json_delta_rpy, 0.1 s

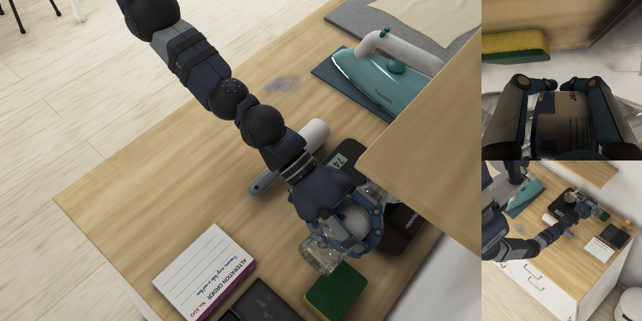R 678 -14 1015, 93 0 -37, 29 63 72, 15, tips 0 -20 142, 11 -3 137, -2 11 138, -9 1 138. Base. Camera 664 -341 1597, -34 44 -83, 73 68 5

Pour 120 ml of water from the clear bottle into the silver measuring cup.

{"arm": {"grip": 0.00}}
